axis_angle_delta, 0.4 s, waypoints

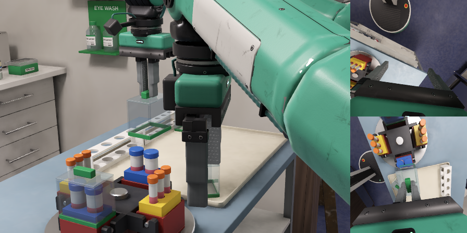R 565 -126 1119, 0 -1 -100, 94 -34 0, 13. L 379 328 1133, 0 0 -100, 0 100 0, 110. Base. Camera 306 843 1354, 20 -94 -28, -98 -20 -2

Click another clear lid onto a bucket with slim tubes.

right position: -5.7 15.6 0.1; rotation: 0.21 -0.12 0.97 2.2; gripper: 0.0
left position: 0.0 0.1 0.0
base: 0.0 0.0 0.0
